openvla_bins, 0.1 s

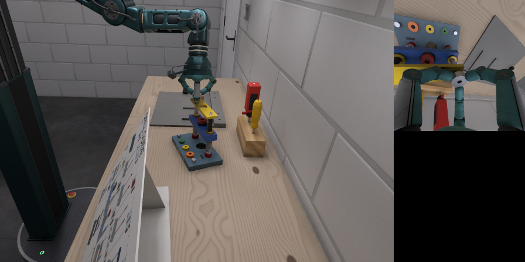R 0 -122 918, -2 68 74, 2 -74 68, 26, tips 0 -22 136, 18 10 136, -18 11 136. Base. Camera 547, 4 -86 -51

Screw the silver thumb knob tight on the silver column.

128 128 128 127 167 151 19 128 127 128 129 129 129 127 128 128 128 128 128
